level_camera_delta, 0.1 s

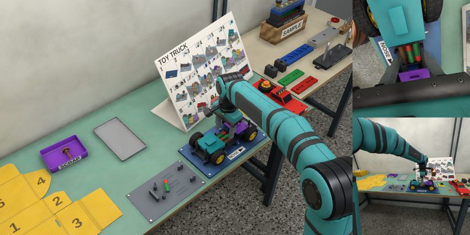R 177 1025 986, 0 100 0, -65 -1 76, 58. Camera 1098, -1 70 72, 100 1 0

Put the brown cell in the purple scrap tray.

R500511500
